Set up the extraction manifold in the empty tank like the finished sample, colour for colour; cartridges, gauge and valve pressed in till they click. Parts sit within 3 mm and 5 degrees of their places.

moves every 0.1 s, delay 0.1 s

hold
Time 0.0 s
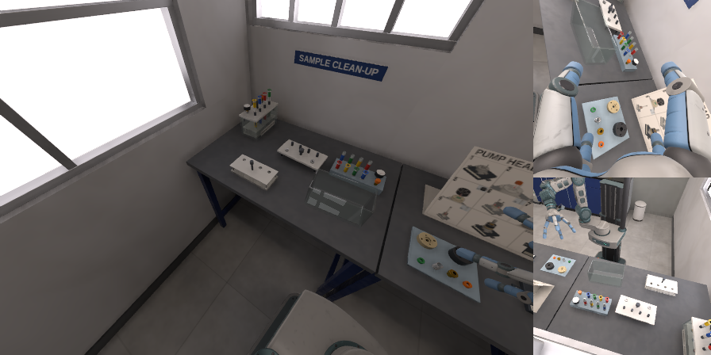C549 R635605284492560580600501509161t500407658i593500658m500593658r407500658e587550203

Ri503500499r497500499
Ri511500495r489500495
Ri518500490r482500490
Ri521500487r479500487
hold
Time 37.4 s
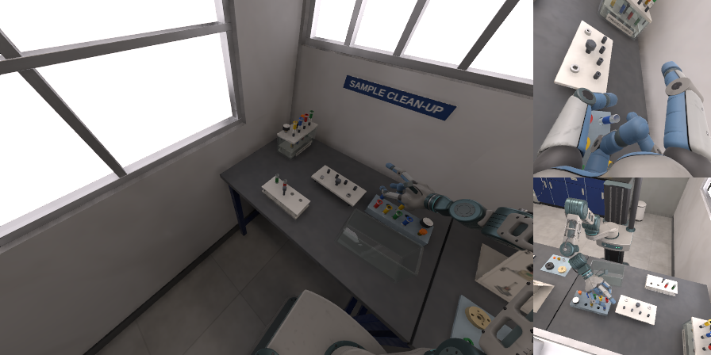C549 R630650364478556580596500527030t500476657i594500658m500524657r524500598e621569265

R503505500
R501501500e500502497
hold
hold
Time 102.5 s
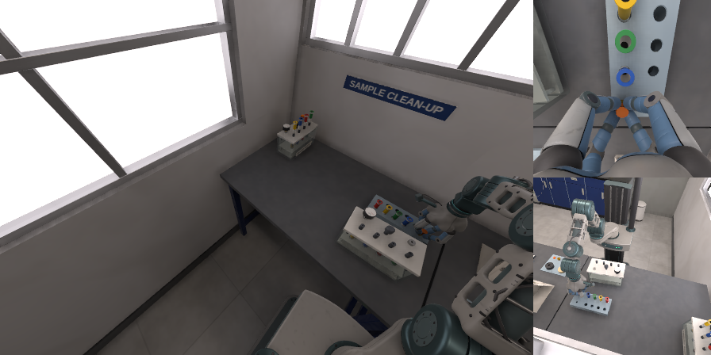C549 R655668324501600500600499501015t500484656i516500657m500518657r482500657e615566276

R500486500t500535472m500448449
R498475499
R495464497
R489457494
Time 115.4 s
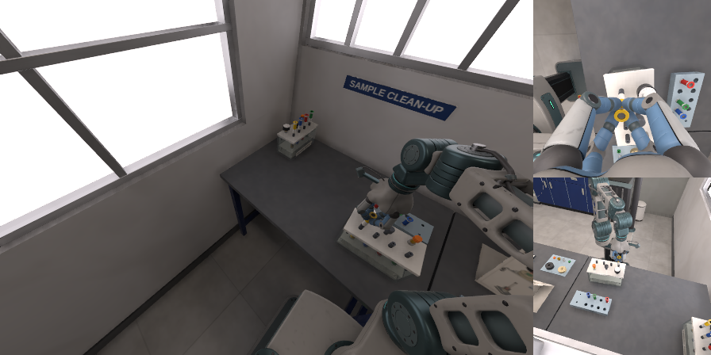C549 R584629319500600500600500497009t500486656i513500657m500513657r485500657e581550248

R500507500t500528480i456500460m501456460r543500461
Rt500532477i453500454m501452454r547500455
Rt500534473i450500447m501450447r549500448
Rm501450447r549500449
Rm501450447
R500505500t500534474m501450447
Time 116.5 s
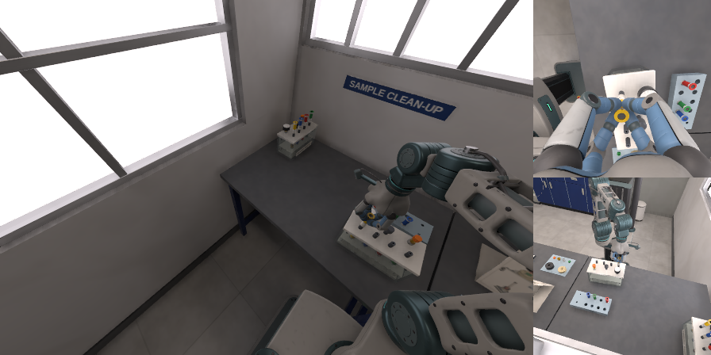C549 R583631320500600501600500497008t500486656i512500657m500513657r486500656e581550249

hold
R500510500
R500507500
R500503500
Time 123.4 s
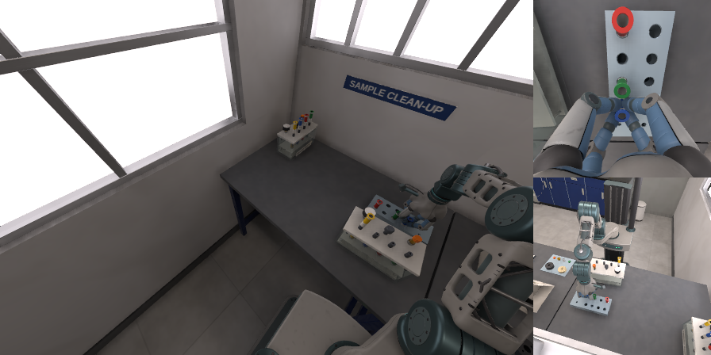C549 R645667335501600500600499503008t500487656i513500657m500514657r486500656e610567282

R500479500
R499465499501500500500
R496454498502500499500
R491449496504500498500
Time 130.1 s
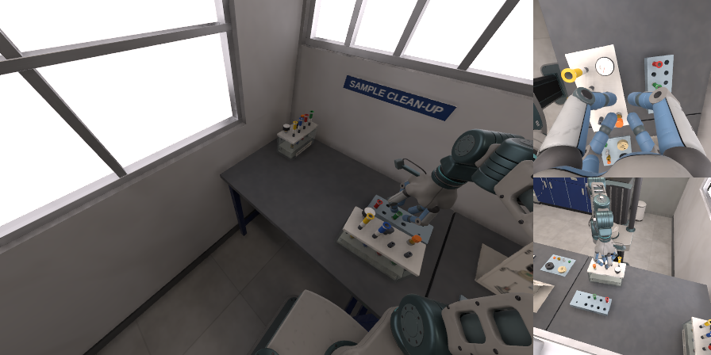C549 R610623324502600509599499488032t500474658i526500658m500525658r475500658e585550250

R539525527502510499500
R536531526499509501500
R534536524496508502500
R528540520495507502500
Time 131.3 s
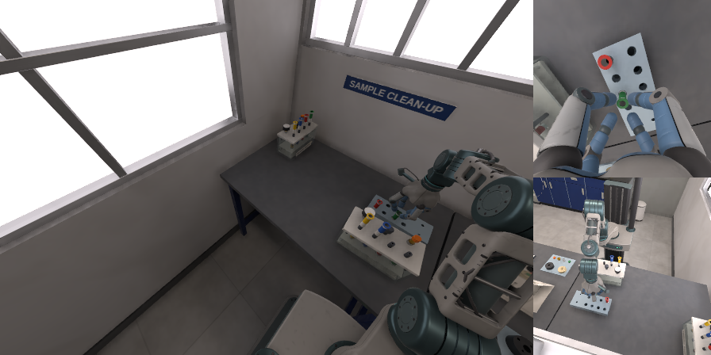C549 R638658342500600500594500466032t500474658i526500658m500525658r475500658e604564285

hold
R500506499501501500500e504503498
R501512499
R501515499
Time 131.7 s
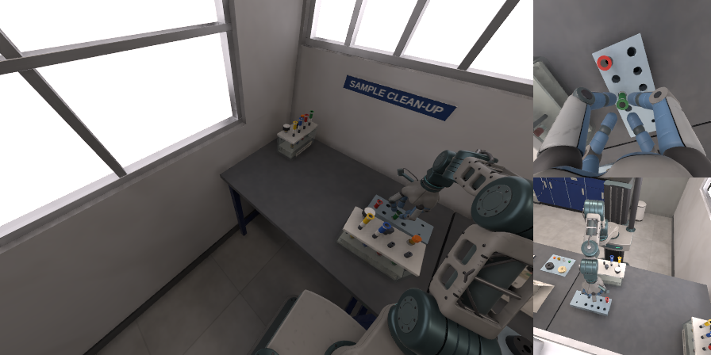C549 R638659342500600500594500466032t500474658i526500658m500525658r475500658e605564285

R500515500
R499512501
R500508500
R500504500
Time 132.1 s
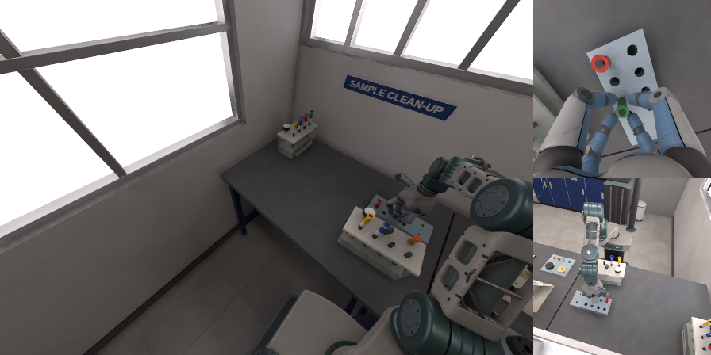C549 R638665342500600500594500465032t500474658i526500658m500525658r475500658e606566286

hold
hold
hold
Rt500505500i494500500m500494500r506500500
hold
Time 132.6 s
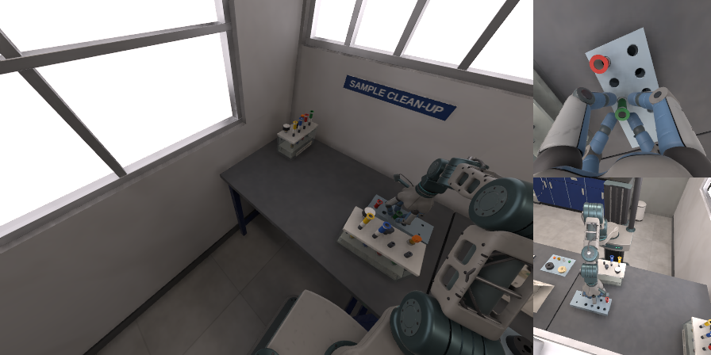C549 R638666342500600500594500465032t500474658i526500658m500525658r475500658e606566287

Rt500505500i494500500m500494500
Rt500505500i494500500m500494500r506500500
Rt500505500i494500500m500494500r506500500
Rt500505500i494500500m500494500r506500500
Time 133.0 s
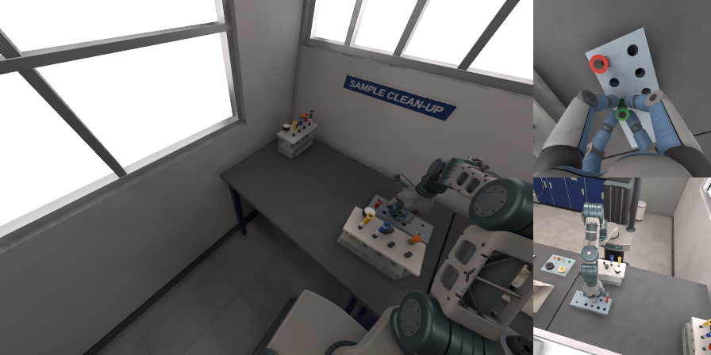C549 R638666342500600500594500465018t500481658i519500658m500518658r482500658e606566287

Rt500505500i494500500m500494500r506500500
Rt500507496i489500494m500489494r511500494
Rt500522486i467500476m500467476r533500476
Rt500533474i452500454m500452454r548500454
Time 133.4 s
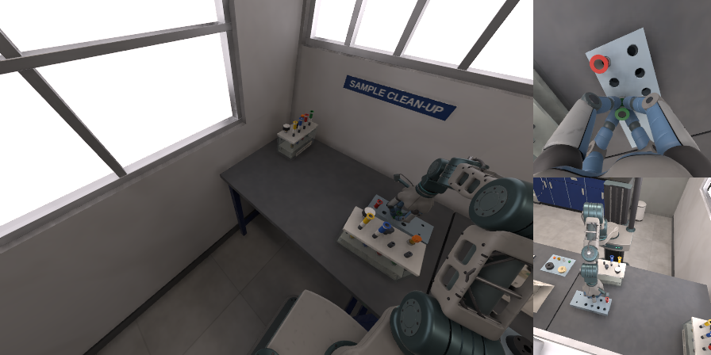C549 R638666342500600500594500465011t500485657i515500658m500515658r485500658e606566287

R500495500t500536470i449500447m500449447r551500447
R500486500t500535471i450500448r550500448
R499473500t500534472m500450447
R499461499
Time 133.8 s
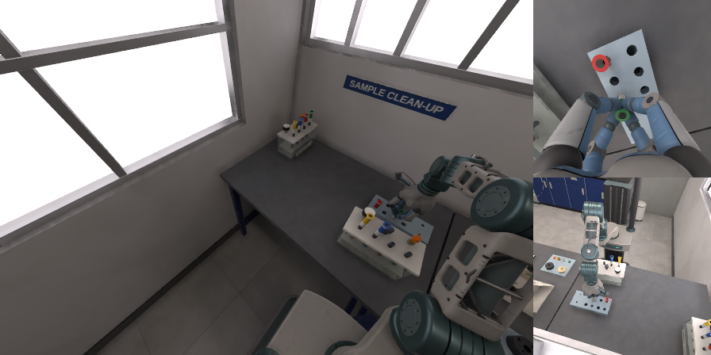C549 R638662342500600500594500465008t500487656i514500657m500513657r487500657e606565286

R498453496t500534473
R495450490
R492452484
R488454478
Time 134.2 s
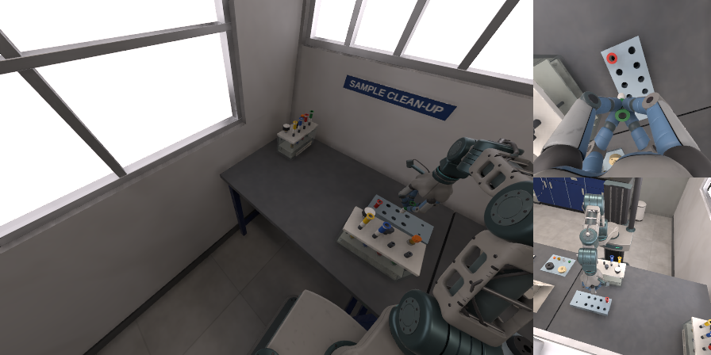C549 R636645340500600501594500466008t500487655i514500657m500513657r487500657e602560279

R485459472499501500500
R482464466
R479469462
R477475459499501501500e484490457
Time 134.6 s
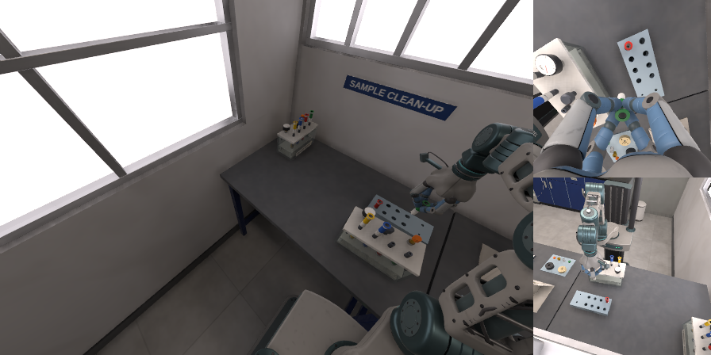C549 R629626327501600501594499465008t500487655i514500657m500513657r487500657e594553266

R476481457e485493455
R476487455
R476495456499501501500
R477504459
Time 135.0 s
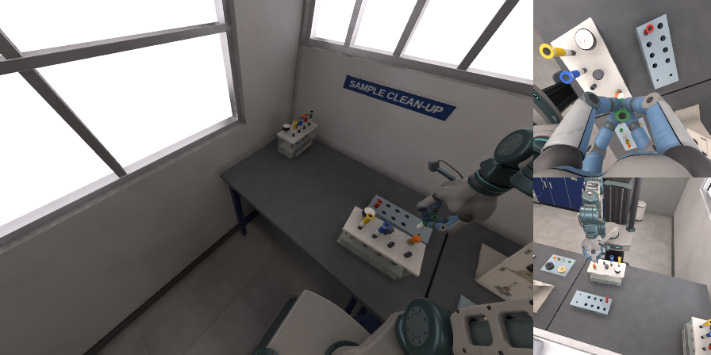C549 R619618309501600501593500464008t500487655i514500657m500513657r487500657e586550246

R482512467
R487518477
R493518487
R497514495
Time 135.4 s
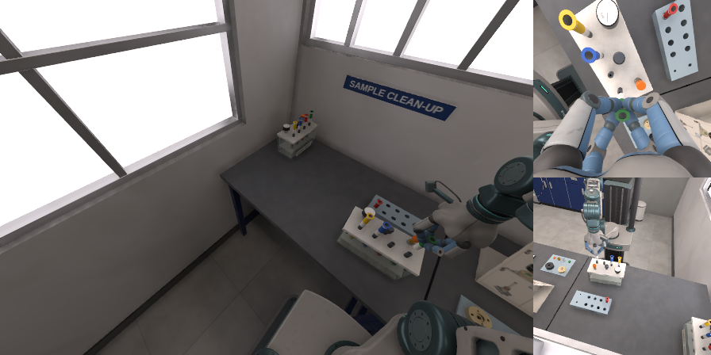C549 R612624296500600500593500463008t500487655i514500657m500513657r487500657e581551232

R500509499t500533474m500450446r550500447
R500504500
R500501500
hold
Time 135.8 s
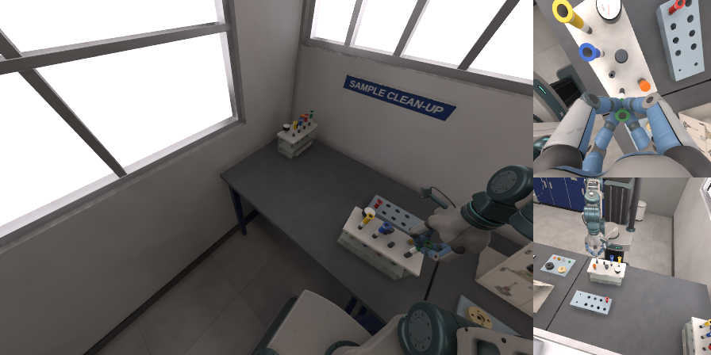C549 R612627296500600500593500463008t500486655i514500657m500513657r487500657e580551231

hold
R502501500
R503501499
R502502499
R500504500
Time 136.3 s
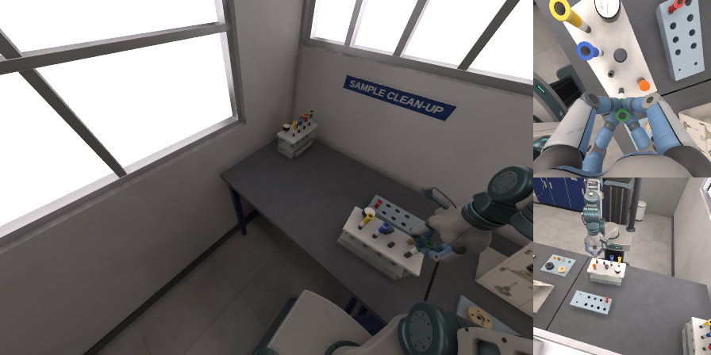C549 R612627295500600500593500463008t500486655i514500657m500513657r487500657e580551231

R500506500
R500506500
R500505500
R500506500
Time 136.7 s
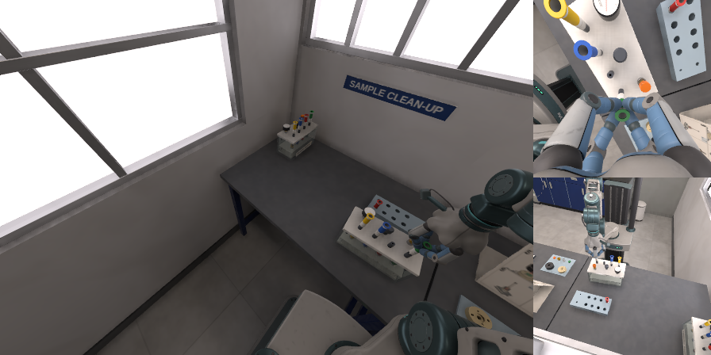C549 R612629295500600500593500463008t500486655i514500657m500513657r487500657e581551232

R500506500
hold
hold
R498509500t500533475i450501447
R497513501
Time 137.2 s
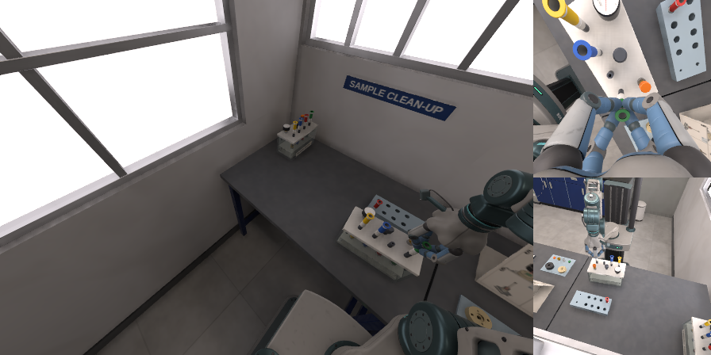C549 R612629296500600500593500463008t500486655i514500657m500513657r487500657e581551232

R497515500t500535472i450500448m500450448r549500448
R499518500
hold
hold
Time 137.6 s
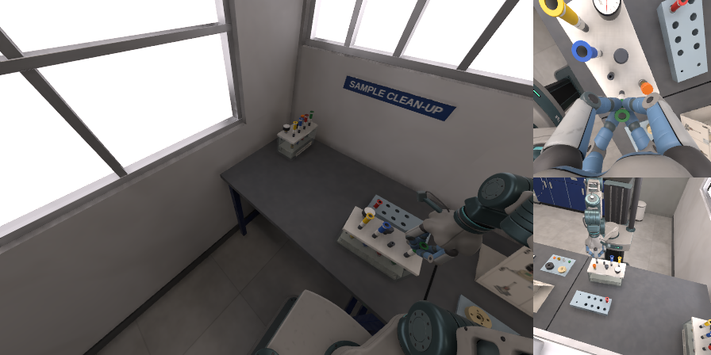C549 R612631296501600501593500463008t500486655i513500657m500513657r487500657e581551233

R500510500
R500506500
R500503500
R500500500
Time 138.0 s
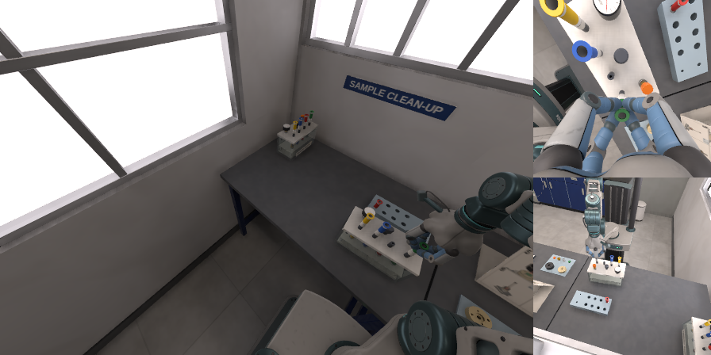C549 R612631296500600500593500463008t500486656i513500657m500513657r487500657e581551232

R499500500
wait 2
R500500500t500519488i469500478m500469478r530500478
Rt500501500i501500500m500501500r501500500
Rt500498500i502500500m500502500r498500500
Rt500496500i504500500m500504500r496500500
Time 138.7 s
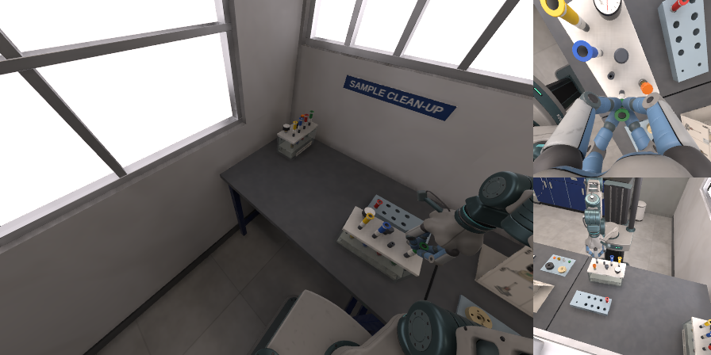C549 R611631295500600500593500463010t500485656i514500657m500514657r486500657e580551232

Rt500491500i509500500m500510500r490500500
Rt500489501i511500500m500511500r489500500
Rt500493501i508500500m500508500r492500500
Rt500498501i503500500m500503500r497500500
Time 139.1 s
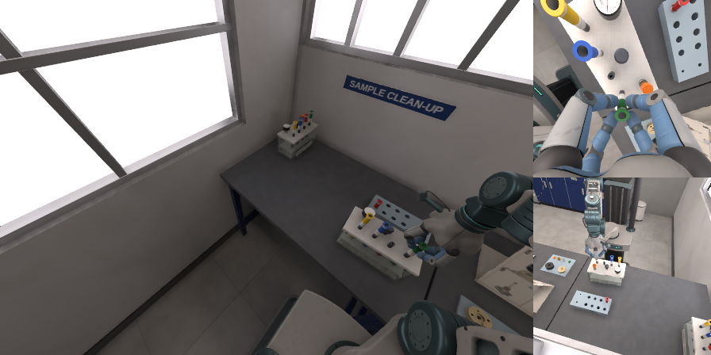C549 R611631295500600500593500463027t500477656i522500657m500522657r478500657e581551232

R500495500
R500487500
R500481501
R500479504
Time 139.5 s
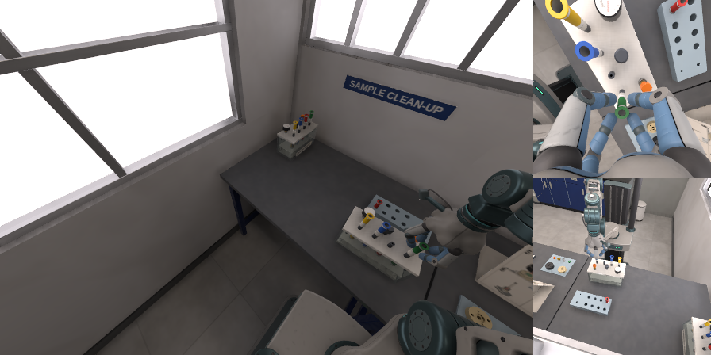C549 R611628295500600500593500463032t500475657i526500657m500526657r474500657e580551231

R502483513501500499500
R505488525504499498500
R507494537506499498500
R508500545507499497500
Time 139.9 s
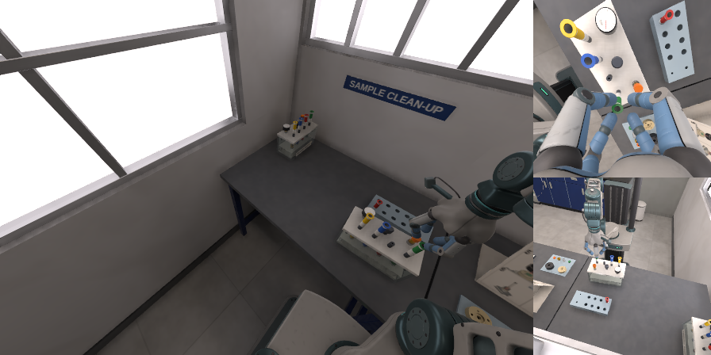C549 R613621301501600503593500464032t500475657i526500657m500526657r474500657e581551234

R509505550508498497500e512497529
R509509551509498497500
R509514549507498498500
R509517549504498498500
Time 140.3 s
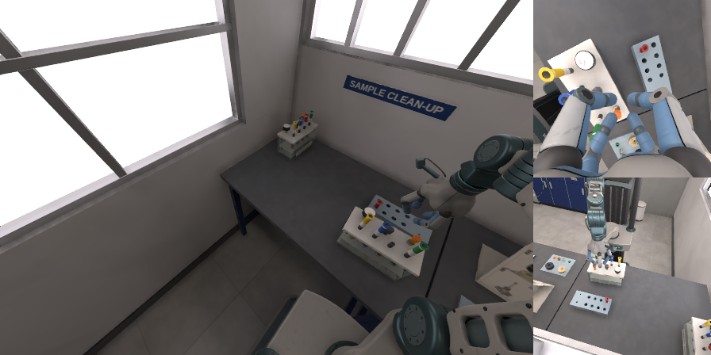C549 R616622319504599511594500465032t500475657i526500657m500526657r475500657e585550247

R509521548501498500500
R509525546497499501500
R509531542494499502500
R507536539493499502500
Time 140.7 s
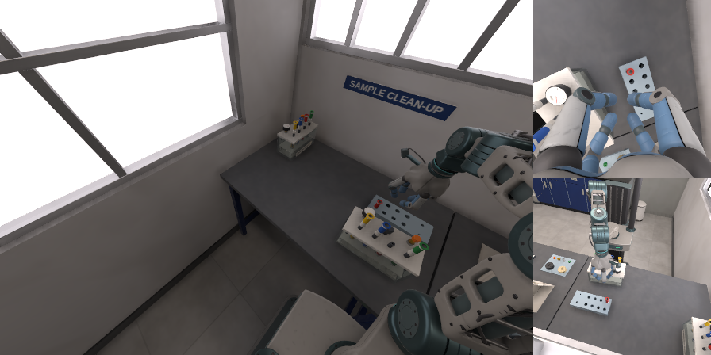C549 R620631342504599513595500468032t500475657i526500657m500526657r475500657e590552268

R506539531493499502500
R504541522493499502500
R502538513495499501500
R501533506
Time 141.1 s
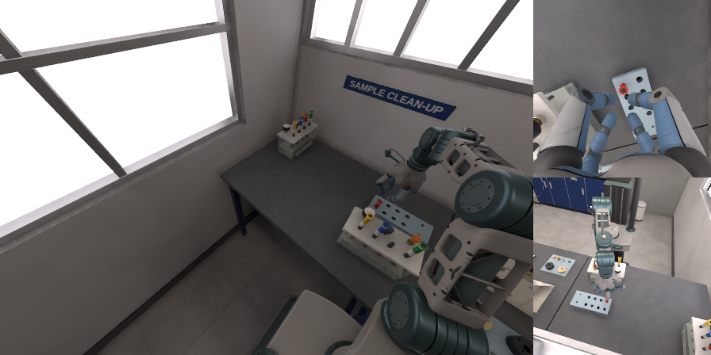C549 R623647355500600502595500469032t500475657i526500657m500526657r475500657e596562289

R500524501
R500516499
R500509499500500500500
hold
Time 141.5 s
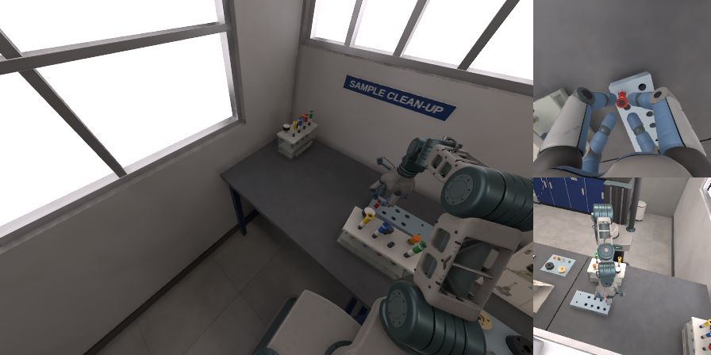C549 R623658356500600500595500469032t500475657i526500657m500526657r475500657e597566294

hold
hold
R500506500
R501512500
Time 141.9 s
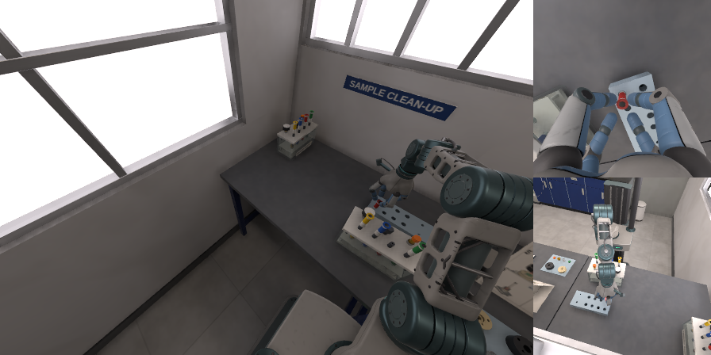C549 R623659356500600500595500469032t500475657i526500657m500526657r475500657e597566294

R501515500
R500515500
R500512500
R500508500
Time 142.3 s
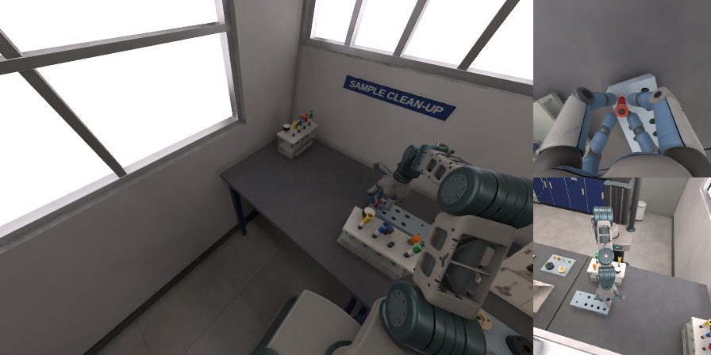C549 R623664356500600500595500469032t500475657i526500657m500526657r475500657e598568296

R500504500
hold
hold
Rt500505500i495500500m500495500r505500500
hold
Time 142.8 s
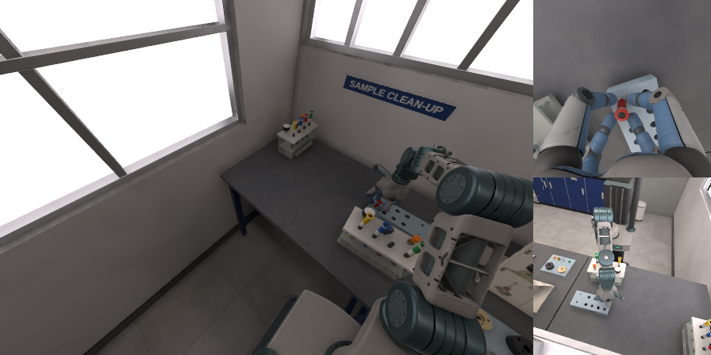C549 R623667356500600500595500469032t500475657i525500657m500526657r475500657e599569297

Rt500505500i495500500m500495500
Rt500505500i495500500m500495500r505500500
Rt500505500i495500500m500495500r505500500
Rt500505500i495500500m500495500r505500500
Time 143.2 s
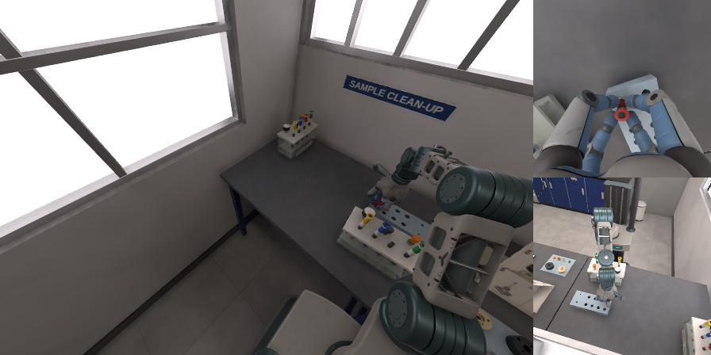C549 R623667356500600500595500469021t500481657i520500657m500520657r480500657e599569297

Rt500505500i495500500m500495500r505500500
Rt500501500i495500500m500497500r505500500
Rt500502499i498500499m500498499r502500499
Rt500516491i477500486m500475485r523500486
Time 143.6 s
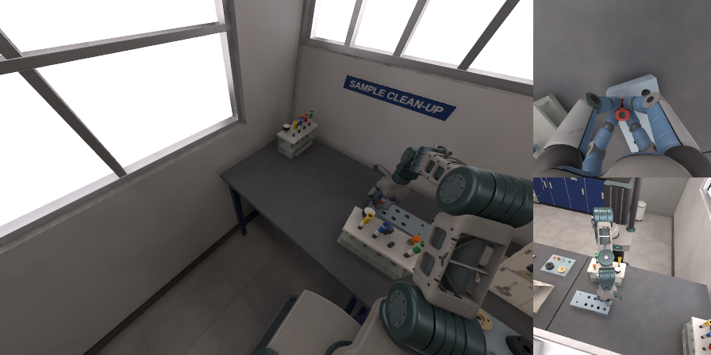C549 R623666356500600500595500469014t500485658i516500658m500517658r484500658e599569297

Rt500530479i458500465m500457465r542500465
Rt500537469i450500448m500448447r551500448
R500498500i451500449m500450448
R500490500t500535471m500450448
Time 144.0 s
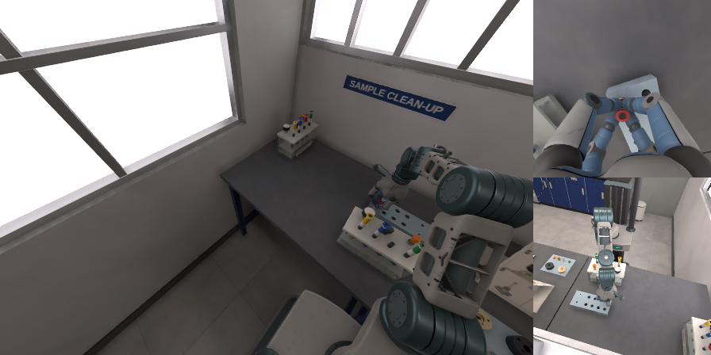C549 R623667356500600500595500469008t500488656i513500656m500515657r486500657e599569297

R500479500i452500450
R499465498501500500500
R499455496503500499500
R497450491505499498500
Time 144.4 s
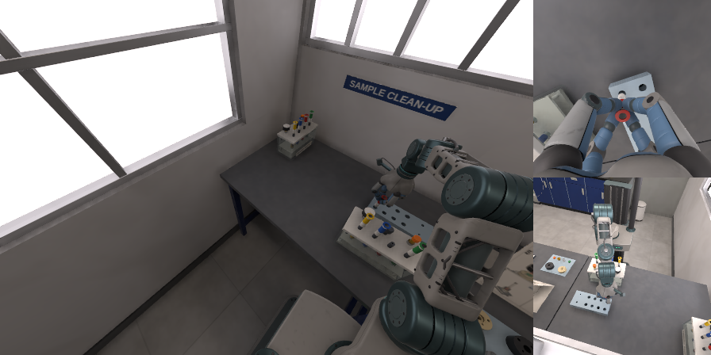C549 R623655356500600501595500469008t500488656i513500656m500514657r486500657e597566294

R494449484506498498500
R490452476506497498500e490478456
R488456470506496498500
R486462464505496499500
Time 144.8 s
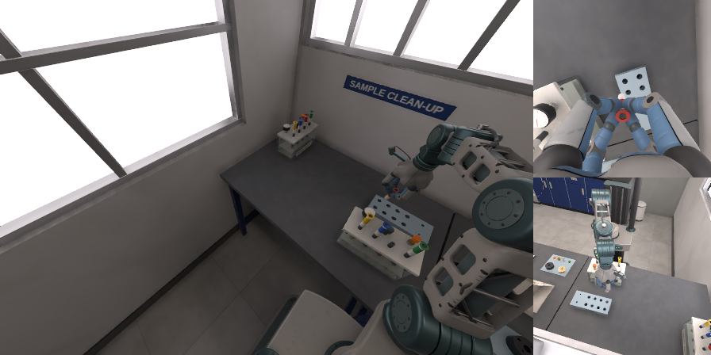C549 R620634348504599511596499473008t500488656i513500656m500514657r486500657e592556278

R484467460503495499500
R482473457499495500500
R482478454496495501500
R481485453493494501500
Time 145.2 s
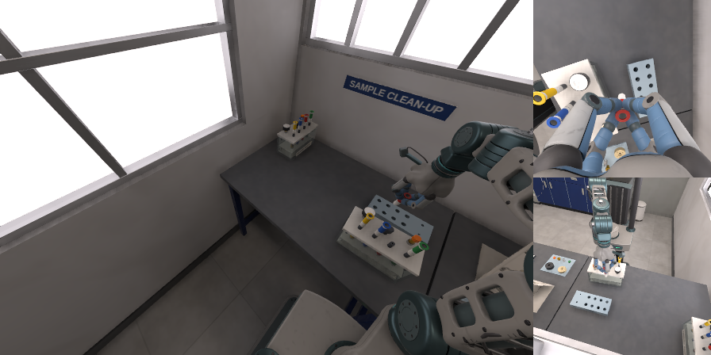C549 R613621331504599514598499479008t500488656i513500656m500514657r486500657e586550256

R480492452492494502500
R480500454492494502500t500534472
R484508458492495502500
R488515469494496502500
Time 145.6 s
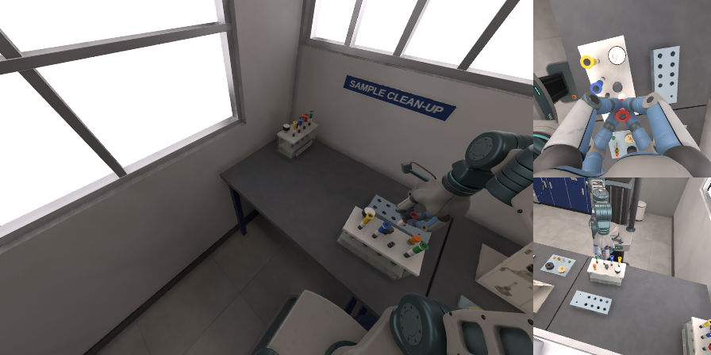C549 R605619311502600506599499488008t500488656i513500656m500514657r486500657e582550241

R492520481495497502500
R496518491
R499513497
R500506499e504499500
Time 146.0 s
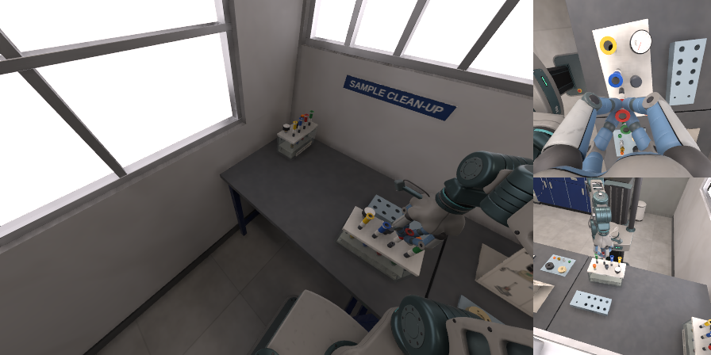C549 R602626304500600500600500491008t500488656i513500656m500514657r486500657e581551235

R500502500
hold
hold
R500500500
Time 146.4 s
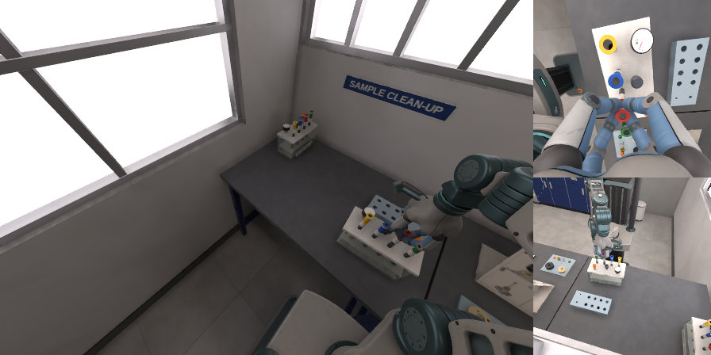C549 R602627304500600500600500491008t500488656i513500656m500514657r486500657e582551235

R501501500
R501503500t500534473m500450447
R501504500
R501504500
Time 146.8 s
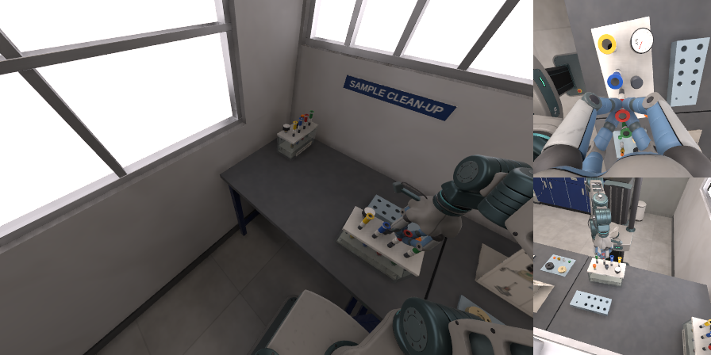C549 R602628304500600500600500491008t500488656i513500656m500514657r486500657e582551235

R500505500
R500506500
R500507500
hold
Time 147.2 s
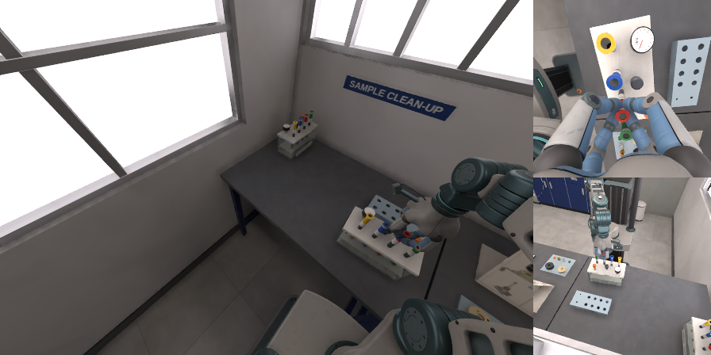C549 R602629304500600500600500491008t500488656i513500656m500514657r486500656e582551236

hold
hold
R498508500
R497512500
R498515500t500535471m500450449r549500450
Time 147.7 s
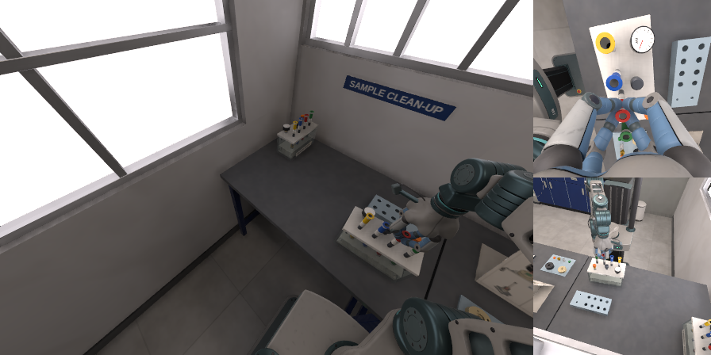C549 R602630304500600500600500491008t500488656i513500656m500514657r486500656e582551236

R499516500
R499515500
R500514500
R500510500
